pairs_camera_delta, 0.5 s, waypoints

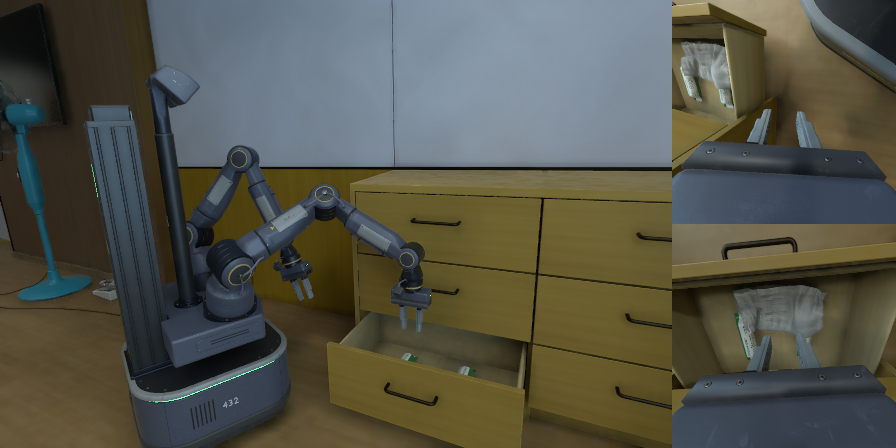R 228 308 1177, 5 97 24, -88 -7 47, 35. L -111 260 1406, 35 94 6, -79 26 55, 36. Camera 921, -5 -97 -24

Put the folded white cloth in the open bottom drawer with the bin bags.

done
